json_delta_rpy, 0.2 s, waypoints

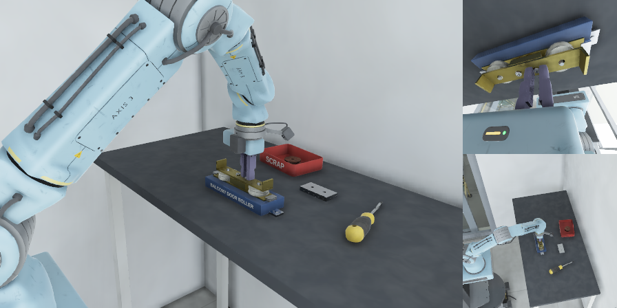R 584 58 64, 0 0 -100, -9 -100 0, 9. Base. Camera 9 -577 412, 60 73 -33, 77 -63 1

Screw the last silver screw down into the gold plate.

{"arm": {"position": {"x": -2.1, "y": -0.6, "z": -1.0}, "rotation": {"roll": -0.4, "pitch": 0.3, "yaw": -25.0}, "grip": 0.09}, "base": {"forward": -0.2, "left": 0.0, "turn_left": 0.0}}
